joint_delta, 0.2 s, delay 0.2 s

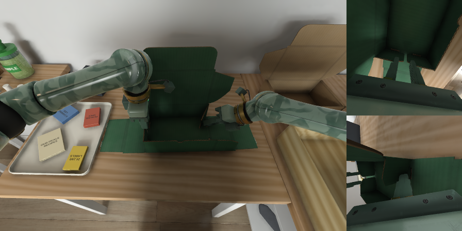R joints 72 54 -84 107 96 -42 47, 504 -126 26, 25 66 -71, 24 -75 -61, 0. L joints 79 27 -73 104 114 -125 28, 476 93 79, 4 0 -100, -100 -3 -4, 28. Torso joints 263. Base. Head 0 52. Camera 170 -1 491, 62 0 -78, 0 -100 0

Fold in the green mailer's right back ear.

R474439509503250555612500 L483497502485482506482504 T499 B500500500 E499500
